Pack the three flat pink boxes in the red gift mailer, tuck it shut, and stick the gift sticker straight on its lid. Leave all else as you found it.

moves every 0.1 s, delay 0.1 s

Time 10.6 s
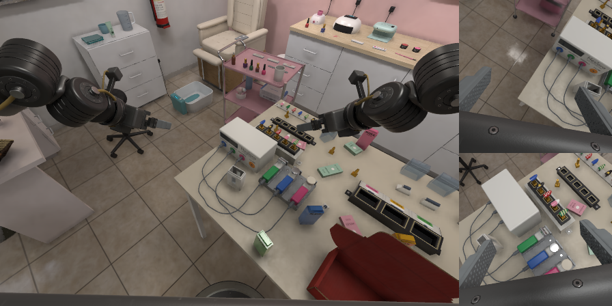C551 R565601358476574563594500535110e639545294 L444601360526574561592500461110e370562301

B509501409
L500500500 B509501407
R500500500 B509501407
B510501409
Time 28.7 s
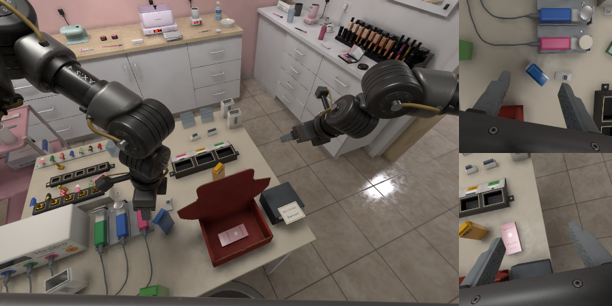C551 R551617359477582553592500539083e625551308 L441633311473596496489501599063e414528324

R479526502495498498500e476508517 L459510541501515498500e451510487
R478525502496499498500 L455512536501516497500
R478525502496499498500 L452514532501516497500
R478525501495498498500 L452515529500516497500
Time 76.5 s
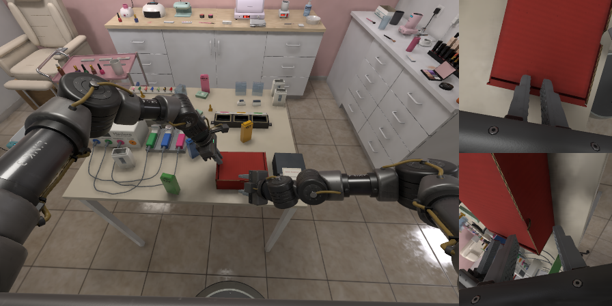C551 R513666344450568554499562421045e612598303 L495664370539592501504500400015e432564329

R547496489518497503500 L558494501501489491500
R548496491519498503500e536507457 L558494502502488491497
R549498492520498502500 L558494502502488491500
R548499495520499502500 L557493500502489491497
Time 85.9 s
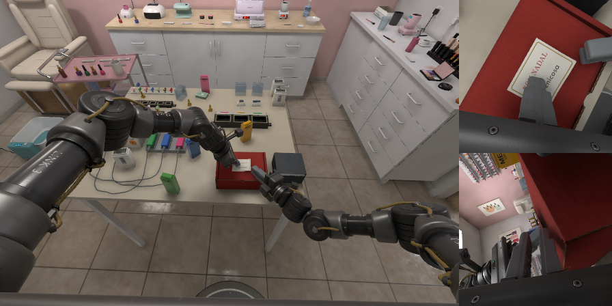C551 R526664361443518580500598478012e612617288 L510668369546588513527500404000e435573329

R517498513487500500500e518474511
R513501512489500500500
R510504510491500500500
R506510506
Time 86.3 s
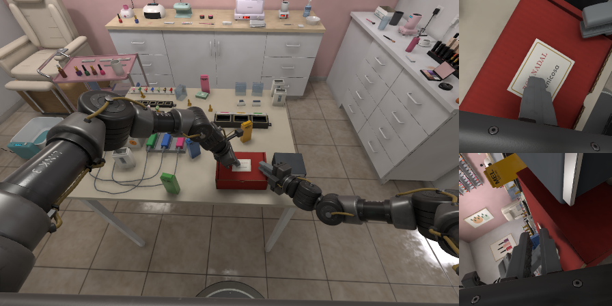C551 R533663365443531576500593463012e619607291 L510668369546588513527500404000e435573328

R502513503498500500500 L501505500
R500510501 L507505500
L515504499
R500507501 L524504500
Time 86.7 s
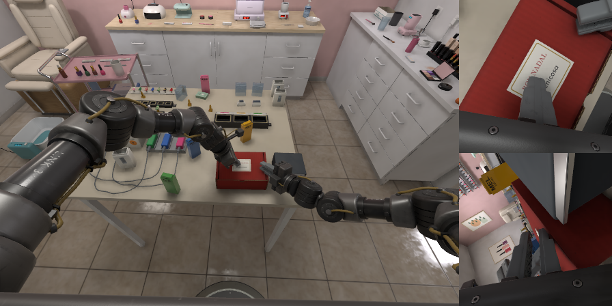C551 R534665367443532576499592461011e620607292 L511668369545588513527501404000e437573329

L527504501
R499507500 L527503500
L523503500
L514503501
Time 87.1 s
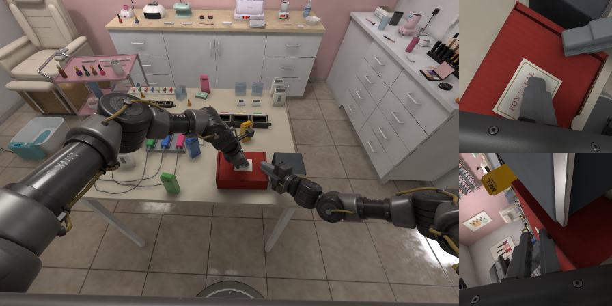C551 R534665367443532576499592461011e619607292 L520668368545588513527500404000e444574328

hold
hold
hold
L510503505
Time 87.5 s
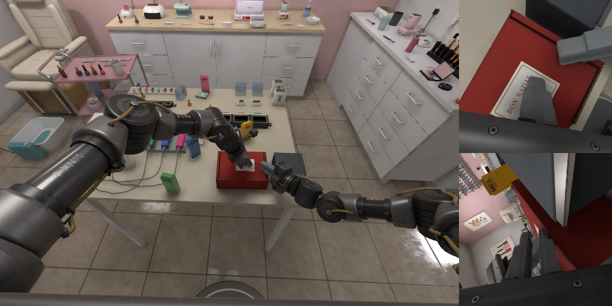C551 R534665367443532576499592461011e620607292 L523668369545588513527500404000e448575328

L516502509
L515502514
L505502517
L492502514
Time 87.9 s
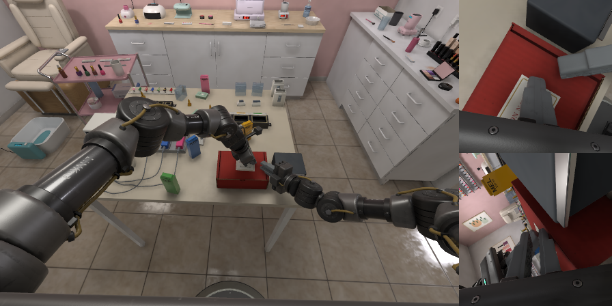C551 R534665367443532576499592461010e619607292 L527668372545588512526500404000e454576327

L480502508
L473503504
L471503503
L470503503500499501500
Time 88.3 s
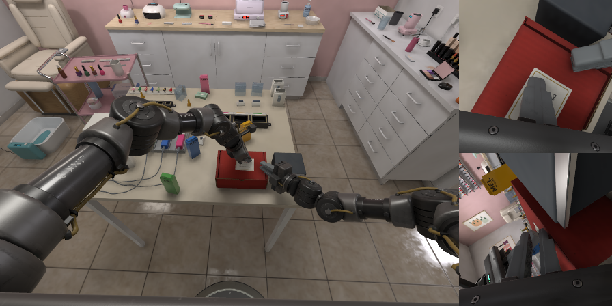C551 R534665367443531576499592461010e619607292 L521667374546588512526500404000e450575327

L472503502
L479502495
L486502488
L492502481
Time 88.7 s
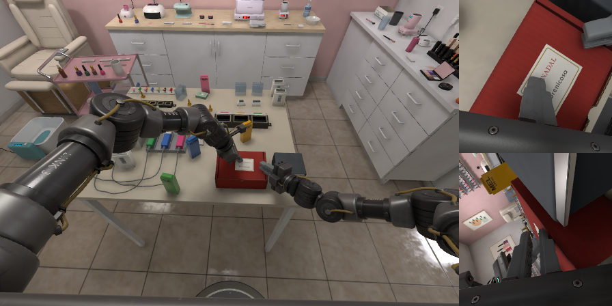C551 R533665366443531576499592461010e619607291 L512668372546588513527500404000e439574328

L496503478
L504503481
L512503486
L520503492
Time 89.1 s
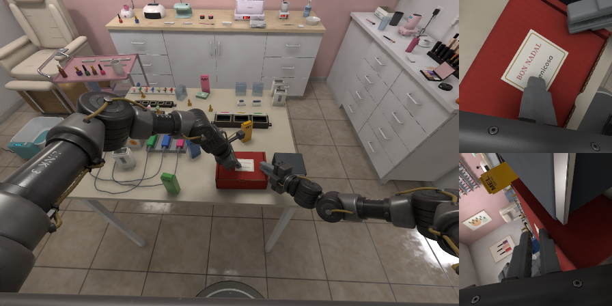C551 R534665366443532576499592461011e620607292 L513668365545588513527501404000e436574329

L525503498
L527503500
L527503501
L525503501
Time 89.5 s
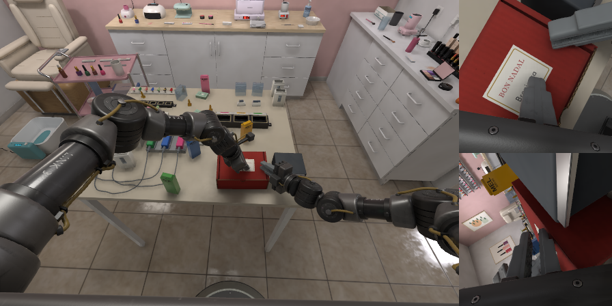C551 R534665367443531576499592461010e619607292 L520668364545588513527500404000e442574328

L525503501
L517503502
hold
hold
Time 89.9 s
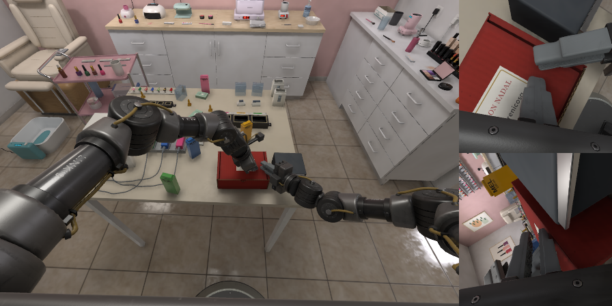C551 R534665367444531576499592461010e619607292 L528668364545589513527500404000e450575327

hold
R497497497498499499540 L497489501500499499540
R498486496497499499540 L491476500500498499540
R502475494497500499540 L476468499501494498540
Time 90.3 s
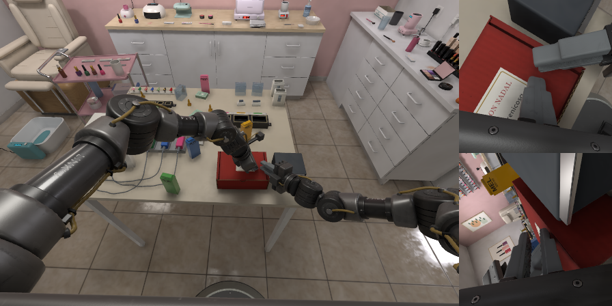C551 R534664366443533576500592460021e619606291 L527665363545588513528500404000e449575327

R506470489497500498531e520477500 L463470494501491496540e447478506
R511469481496500497500e526472496 L453471491502488495540
R516471475495500496500e529470492 L449472491502487495540
R518475473494500496500 L448475491502486495540
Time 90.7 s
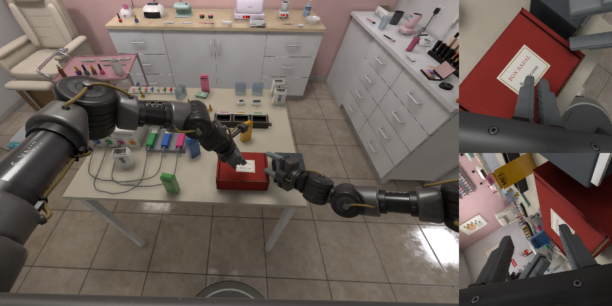C551 R539651359445540574503589454059e631594290 L510651360548585523543500410020e423564328

R518476474494499496500 L450476492503487495540
R517479476495499496500 L454477492503488495500
R515481478495500496500 L457479493502489496500
R512484481495500497500 L464483494502491497500
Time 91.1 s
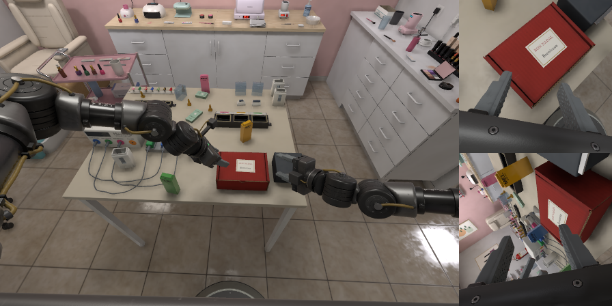C551 R545642349447548570509585448059e640584284 L490642357548581535558500419060e400560323

R511486484496500497500 L470486496502492497500
R507492491 L482491498
R503498497
hold
